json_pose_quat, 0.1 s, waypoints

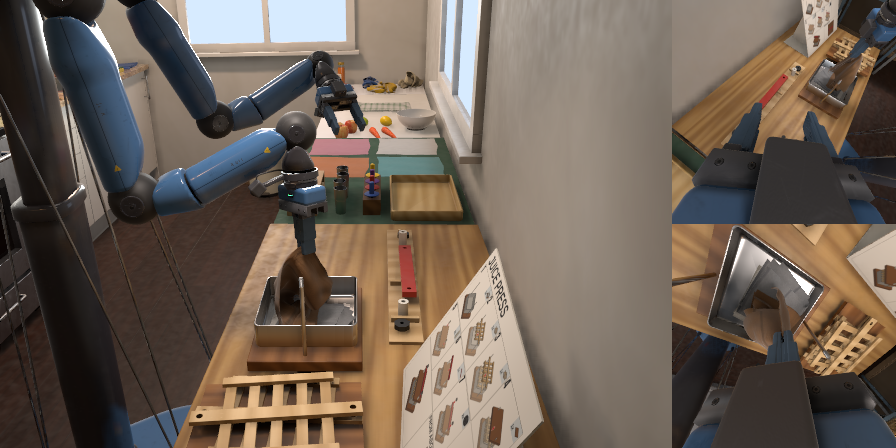R 439 -212 209, 4 -13 -99, 57 -81 13, 3. L 557 215 337, 28 -77 -57, -94 -34 -1, 61. Base. Camera 448 -1266 709, 4 92 -40, 100 -6 -3
{"right": {"position": [0.439, -0.212, 0.209], "rotation": [0.068, 0.951, 0.301, -0.001], "gripper": 0.003}, "left": {"position": [0.557, 0.215, 0.337], "rotation": [0.264, 0.725, -0.511, 0.380], "gripper": 0.061}, "base": [0.000, 0.000, 0.000]}

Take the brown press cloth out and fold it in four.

{"right": {"position": [0.451, -0.195, 0.210], "rotation": [0.067, 0.951, 0.302, 0.000], "gripper": 0.000}, "left": {"position": [0.557, 0.216, 0.336], "rotation": [0.264, 0.725, -0.511, 0.379]}, "base": [-0.010, -0.012, -0.007]}
